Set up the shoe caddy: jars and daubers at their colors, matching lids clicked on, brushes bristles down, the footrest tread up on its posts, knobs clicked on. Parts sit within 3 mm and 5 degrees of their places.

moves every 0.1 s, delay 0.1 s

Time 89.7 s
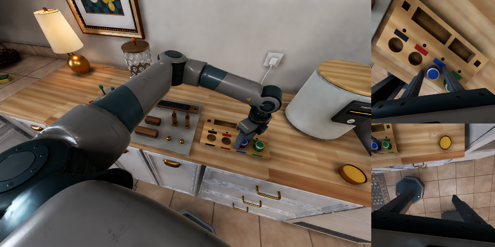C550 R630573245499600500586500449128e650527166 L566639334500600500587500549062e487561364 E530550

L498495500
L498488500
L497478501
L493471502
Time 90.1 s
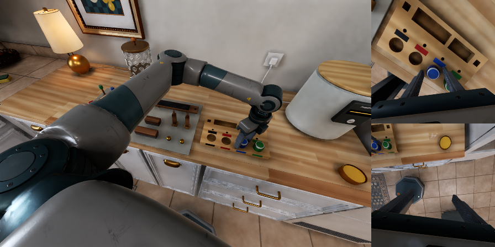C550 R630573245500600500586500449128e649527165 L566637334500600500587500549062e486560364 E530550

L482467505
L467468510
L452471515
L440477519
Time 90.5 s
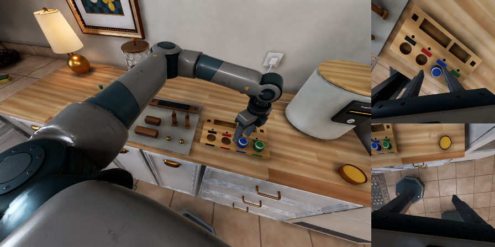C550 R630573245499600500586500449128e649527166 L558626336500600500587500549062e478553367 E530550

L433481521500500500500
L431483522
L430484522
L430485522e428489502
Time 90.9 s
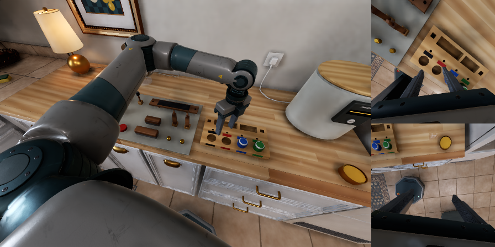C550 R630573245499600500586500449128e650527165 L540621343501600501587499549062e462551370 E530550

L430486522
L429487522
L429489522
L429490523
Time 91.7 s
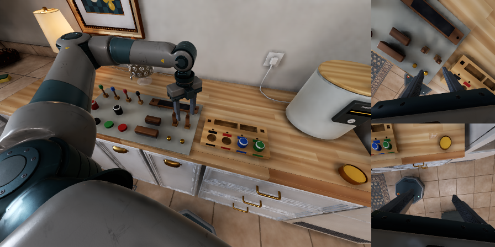C550 R630573245499600500586500449128e650528165 L496615357501600500587499549062e414548365 E530550

L428500523
L429501522
L429502522
L429503522
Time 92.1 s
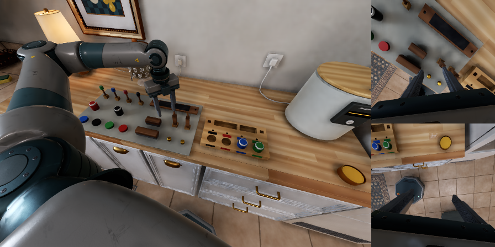C550 R631574245499600500586500449128e650528165 L474616365501600500587499549062e392550354 E530550

L429504523
L429504523
L429505523
L429505522
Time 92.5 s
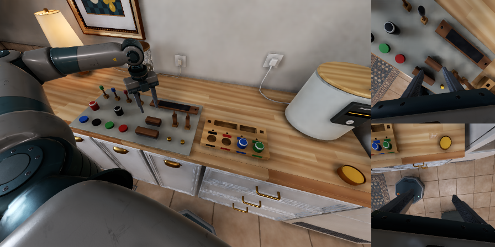C550 R631574245500600500586500449128e650528165 L452618373501600500587499549062e375551341 E530550

L429505522
L429505522e473505466
L430505522e477506469
L430505523e481505472
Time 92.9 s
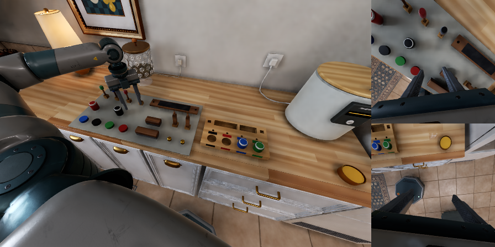C550 R631573245500600500586500449128e651528165 L430619380501600500587499549062e364551329 E530550

L430505523e484502475
L429505523e487501479
L429506522e489501482
L429505522e492501486
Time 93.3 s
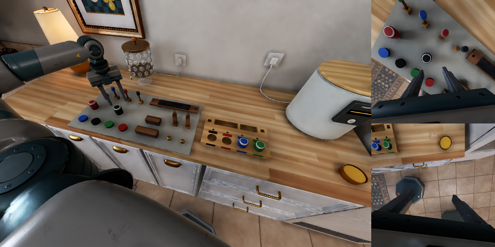C550 R631572245500600500586500449128e650527166 L408620388501600500587499549062e358551320 E530550

Re500498501 L430505522e495502491
L430505522
L431506522
L431507522
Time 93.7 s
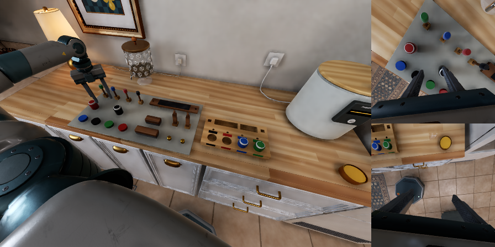C550 R631572245500600500586500449128e651527166 L385622396501600500587499549062e356552316 E530550

L435509521
L442512519
L456515515
L471517509
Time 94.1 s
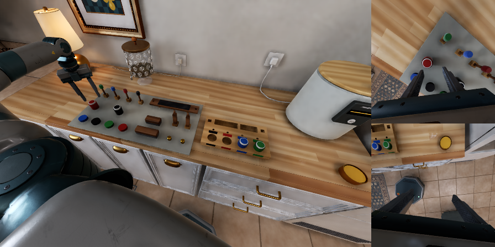C550 R631572245500600500586500449128e651527166 L364626403501600500587499549062e357552318 E530550

L485514504
hold
hold
hold
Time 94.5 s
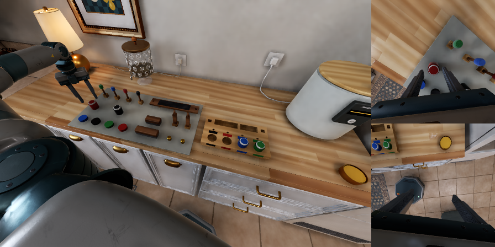C550 R631572245500600500586500449128e651527166 L360630404501600500587499549062e358552319 E530550

hold
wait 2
L502498499
L503498498
hold
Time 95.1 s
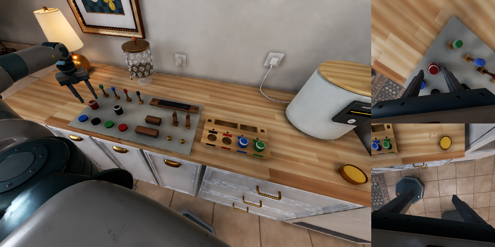C550 R631572245500600499586500449128e651527166 L360630404500600500587500549062e358552319 E530550

hold
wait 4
L501504499
L501510499
L501518499
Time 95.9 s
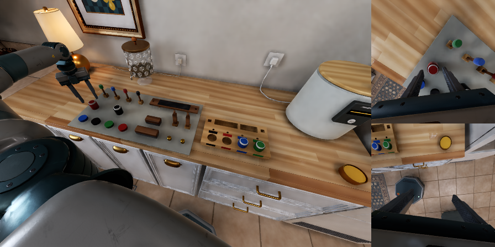C550 R631572245500600499586500449128e651527166 L360630404500600500587499549062e358552319 E530550

L500522499
L500521499
L500516499500500500500
L500510498
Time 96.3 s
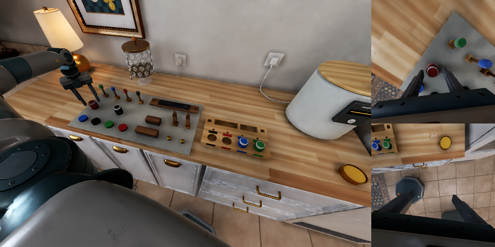C550 R631572245500600499586500449128e651527166 L361636404500600500587500549062e358553320 E530550

L500504499
hold
hold
hold
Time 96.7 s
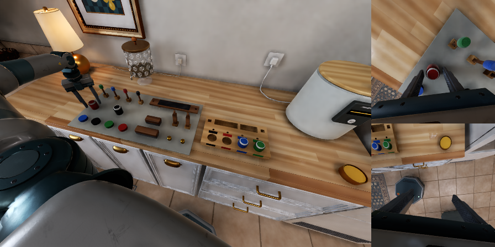C550 R631572245500600500586500449128e651527166 L360639404500600500587500549062e359553321 E530550

L500498499500500500460
L500499498500500500460
L500499498500500500460
L500499498500500500490
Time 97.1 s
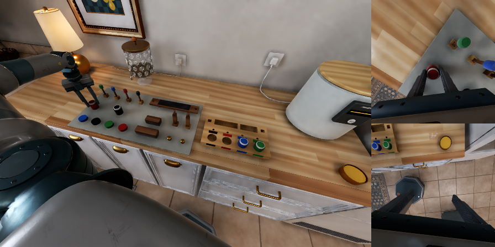C550 R631572245500600500586500449128e651527166 L360639404500600500587500549043e359553321 E530550

L500494499500500500490
L500487499500500500490
L503477498
L507467496
L518464492
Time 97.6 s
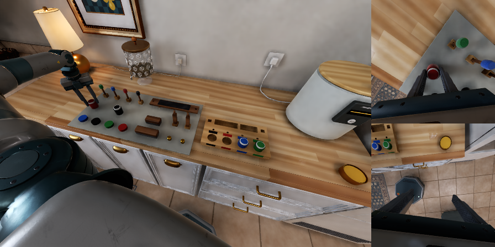C550 R631572245500600499586500449128e651527165 L361636404500600500587500549043e359553320 E530550

L534467487
L550474482
Re500498501 L562480478e496502493
L567484475
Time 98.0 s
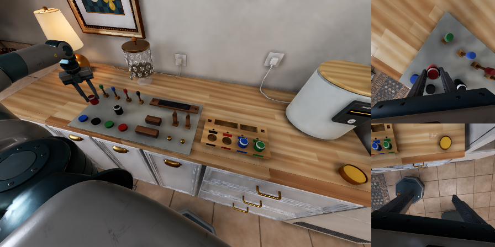C550 R631572245500600499586500449128e651527166 L369626401500600500587500549043e357551317 E530550

L571486475
L573487474
L573487473
L573487473
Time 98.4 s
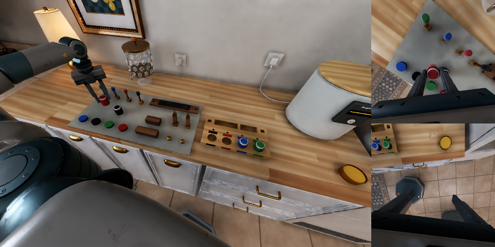C550 R631572245500600499586500449128e651527166 L390622394499600501587500549043e356552316 E530550

L573487474
L572488474
L572488474
L572488474
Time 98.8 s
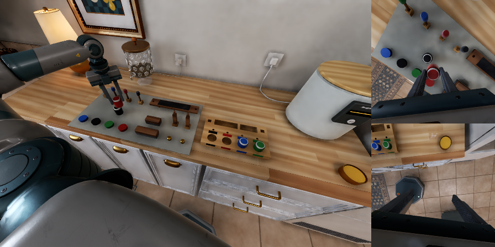C550 R631572245500600499586500449128e650527166 L413618386500600501587500549043e358552321 E530550

L572487474
L572487474
Re500499502 L571487474e533494540
L572488474e537491541
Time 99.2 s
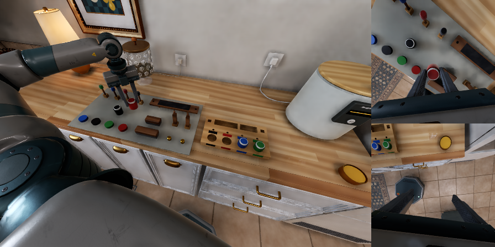C550 R631572245500600499586500449128e650527166 L435614378500600500587500549043e365551330 E530550

L571488474
L571489473
L571489474
L571491474
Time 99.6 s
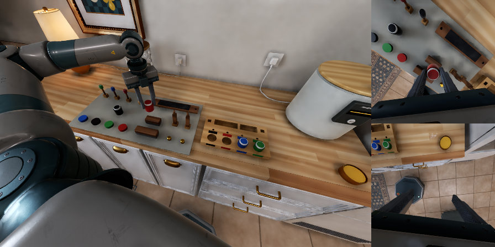C550 R631572245500600499586500449128e650527166 L458611370500600500587500549043e378548344 E530550

L572493474
L571495474e566491539
L572497474e568490536
L571498474
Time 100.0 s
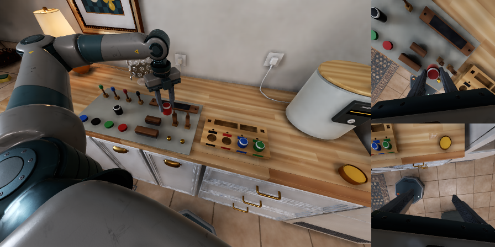C550 R631572245500600499586500449128e650527165 L484609361500600500587500549043e402545360 E530550

L571500474
L571503474
L571506474
L571508474
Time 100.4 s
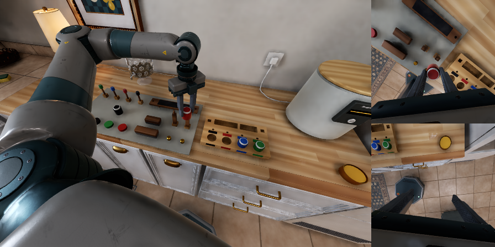C550 R630572245500600499586500449128e650527165 L503608354500600500587500549043e420543367 E530550

L570510474e580502510
L570512474e578504506
L569514475e578505501
L565516477
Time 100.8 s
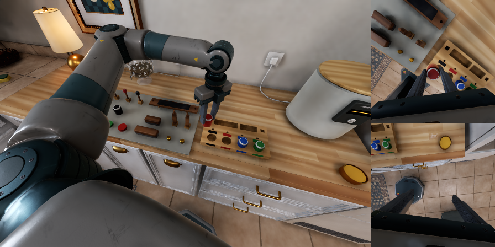C550 R630572245500600499586500449128e650527165 L526612346499600500587501549043e445544371 E530550

L557519479
L543521484
L527520490
L512516495
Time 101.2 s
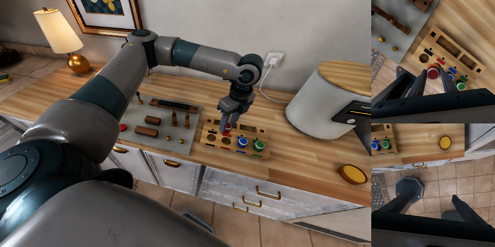C550 R630573245500600500586500449128e649527165 L545618339499600500587501549043e466547370 E530550

L504510498
hold
hold
L499499499
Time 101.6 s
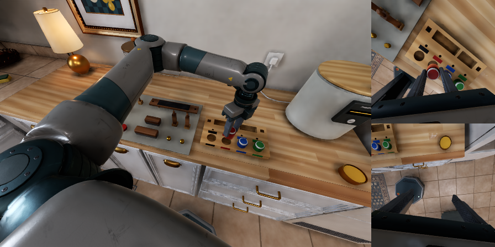C550 R630572245500600500586500449128e650527165 L549622338500600500587500549043e470550369 E530550

hold
hold
hold
L497499500
L496499501
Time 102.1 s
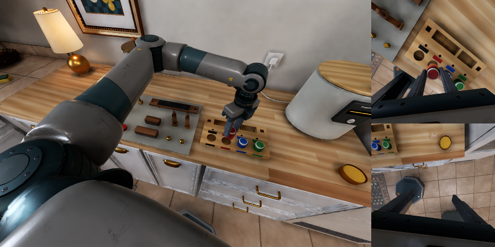C550 R630573245500600500586500449128e650527165 L549622338500600500587500549043e470550369 E530550

hold
hold
hold
hold
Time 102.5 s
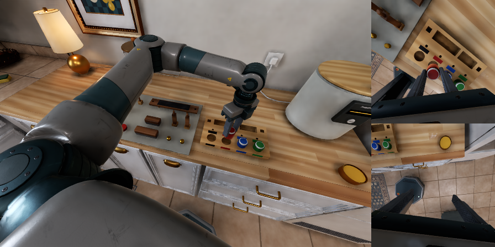C550 R630573245500600500586500449128e650527165 L548623338500600500587500549043e469551369 E530550

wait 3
L499506499
L498514499
L498525500
L498531500
L498530500
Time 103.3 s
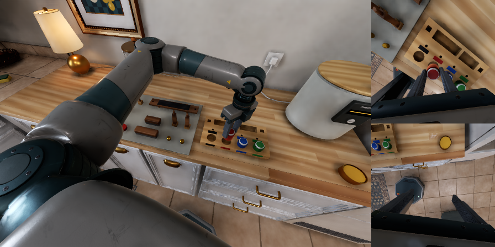C550 R630573245500600500586500449128e650527165 L548626338500600500587500549043e469553369 E530550

L499527499
L499521499
L499518499
hold
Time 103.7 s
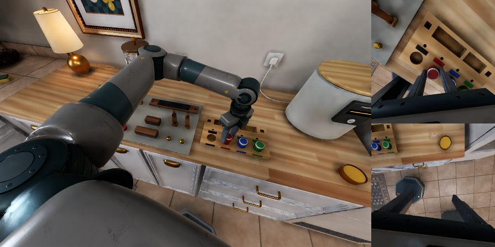C550 R630573245500600500586500449128e650527165 L548635338500600500587500549043e469559369 E530550

L499505500
L498501500
hold
hold
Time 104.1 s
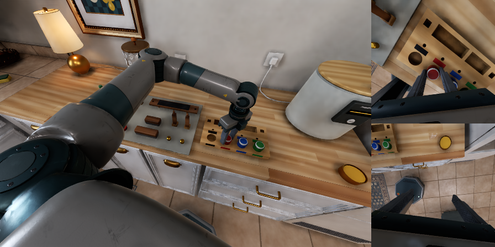C550 R630573245500600500586500449128e650527165 L548638338500600500587500549043e469560369 E530550

L498501500500500500519
hold
hold
hold
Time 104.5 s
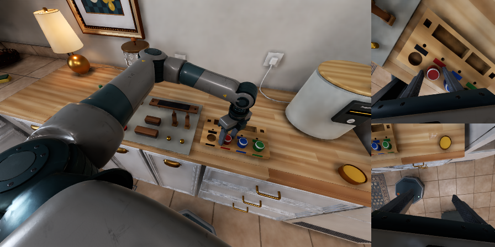C550 R630573245500600500586500449128e650527165 L548639339500600500587500549062e469561369 E530550

L499495499
L499488499
L497478500
L494470501e496479502
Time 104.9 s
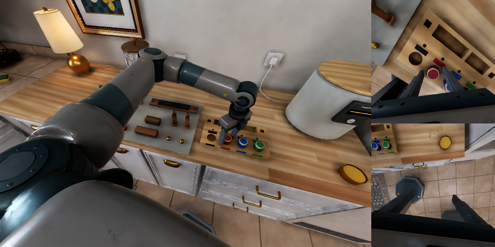C550 R630573245500600500586500449128e650527165 L548636338500600500587500549062e469559369 E530550

L483465506
L469465510
L453467517
L442472520
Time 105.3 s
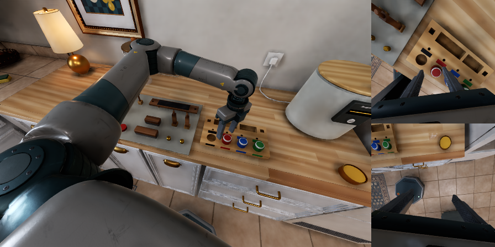C550 R630573245499600500586500449128e649527165 L543627341500600500587500549062e464553370 E530550

L435476522
L432480523
L432482523e427490494
L432484523e426492490
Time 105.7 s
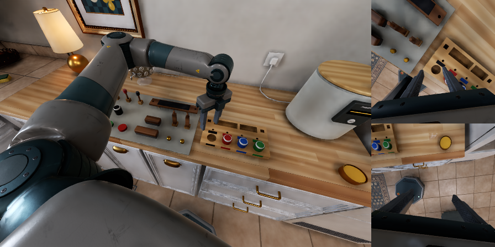C550 R630572245500600500586500449128e650527165 L523619348501600500587499549062e444549371 E530550

L431487524e427492485
L430489524
L429493524
L429495524
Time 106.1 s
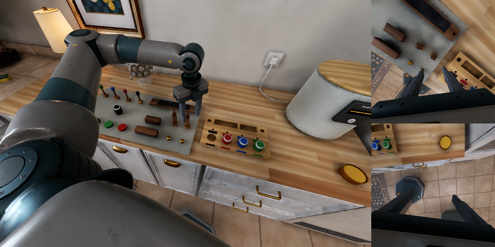C550 R630572245499600500586500449128e650527165 L502614356501600500587499549062e420546367 E530550

L430498524
L430500524e436502467
L430502524
L430503525
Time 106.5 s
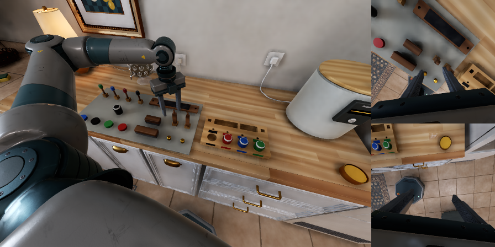C550 R631572245500600500586500449128e650527165 L480614364501600500587499549062e397547358 E530550

L430505524
L430506524
L430507524
L430508524
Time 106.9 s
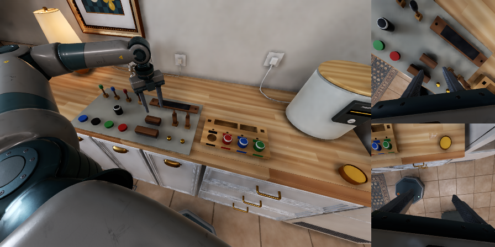C550 R631572245500600500586500449128e650527165 L456616373501600500587499549062e376550342 E530550

L430509524
L430509524
L430509524
L431509523
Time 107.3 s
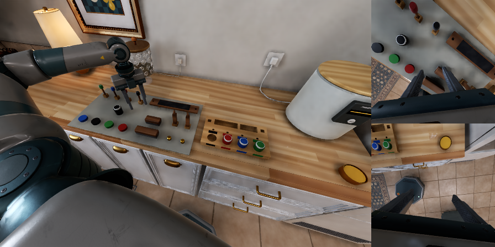C550 R631572245500600500586500449128e650527166 L437619380501600499587499549062e367551333 E530550

L431509523
L432510523
L436512522
L443515519
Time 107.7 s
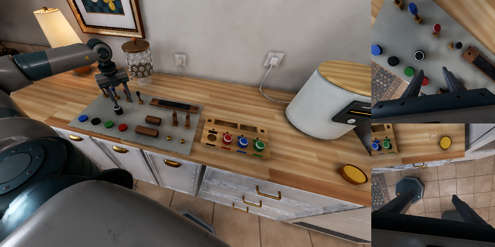C550 R631572245500600500586500449128e650527166 L415622388501600499587499549062e360552324 E530550

L456517514
L472517509
L485514504
hold
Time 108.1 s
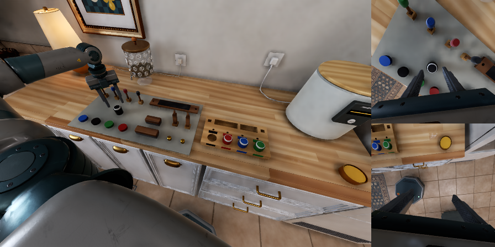C550 R631572245500600500586500449128e651527166 L402628393501600499587499549062e358552320 E530550

hold
hold
hold
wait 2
L501499499
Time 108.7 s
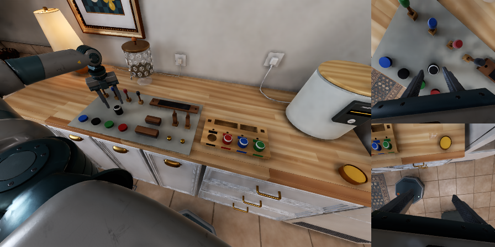C550 R631572245500600500586500449128e650527166 L401630393500600500587500549062e358552320 E530550

L502499498
hold
hold
L501499499
hold
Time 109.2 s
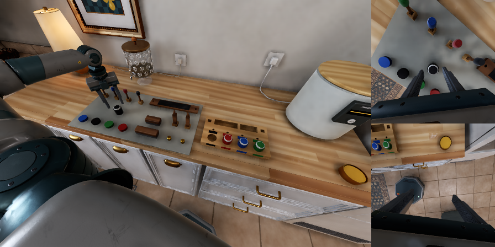C550 R631572245500600500586500449128e650527166 L401630393500600500587500549062e358552320 E530550

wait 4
L499504499
L499510498500499500500
L499517498
L500522498
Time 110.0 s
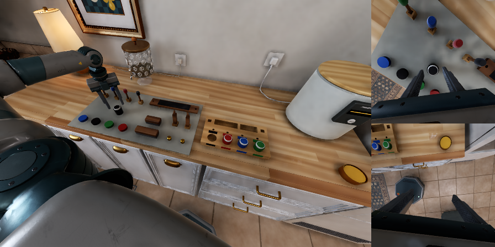C550 R631572245500600500586500449128e650527166 L401632393500600500587500550062e358552320 E530550

L500520499
L500517499
hold
hold
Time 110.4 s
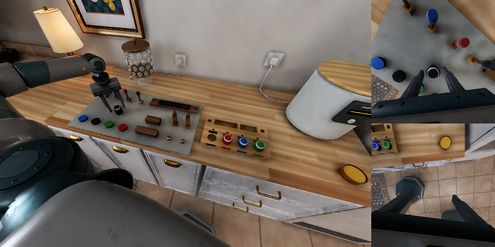C550 R631572245500600500586500449128e650527166 L401638393500600500587500550062e359553321 E530550

hold
hold
L500499499500500500460
L500499499500500500460
L500499499500500500460
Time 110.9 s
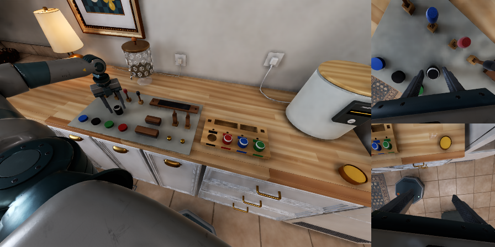C550 R631572245500600500586500449128e650527166 L401639393500600500587500550060e359553321 E530550

L500499499500500500490
L500498499500500500490
L500491499500500500490
L501483499
L505473497
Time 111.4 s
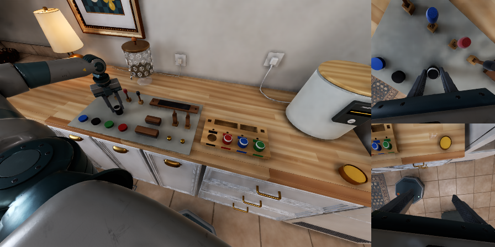C550 R631572245500600500586500449128e650527166 L401638393500600500587500550043e359553321 E530550

L511466495
L526464489
L542466483
L556471478
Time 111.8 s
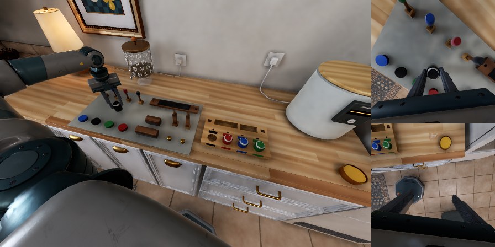C550 R631572245500600499586500449128e651527166 L404629392501600500587500550043e358552320 E530550

L564475475
L568478473
Re500499501 L569479473500500500500e521496529
L570480473e526494533
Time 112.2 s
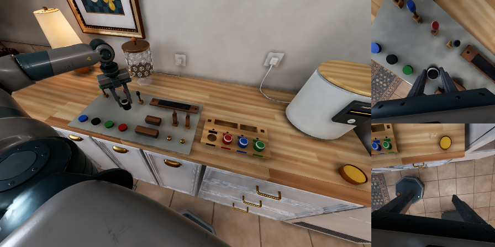C550 R631572245500600499586500449128e650527166 L426620384500600500587500550043e363552328 E530550

L570480472e530492536
L571480472e535491539
L571481472
L570483472
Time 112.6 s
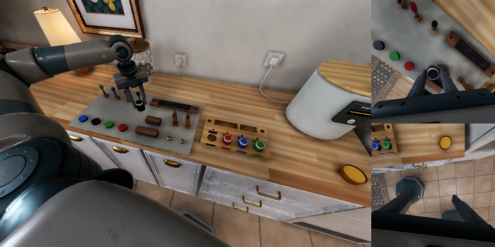C550 R631572245500600499586500449128e650527166 L448615375500600501587500550043e373549339 E530550

L570484472
L570486472
L571488472e558488541
L571491471
